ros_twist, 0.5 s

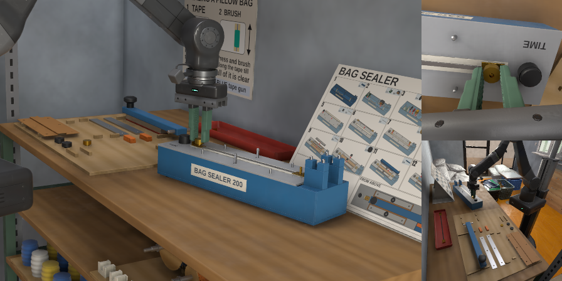R 519 -256 100, 0 0 -100, -15 99 0, 19. Base. Camera -607 -1275 461, 73 64 -24, 67 -75 4

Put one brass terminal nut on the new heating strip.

twist: {linear: {x: 0.000, y: 0.000, z: 0.000}, angular: {x: 0.01, y: -0.01, z: -2.16}}
gripper: {position: 0.000}
cmd_vel: {linear: {x: 0.000, y: 0.000}, angular: {z: 0.000}}
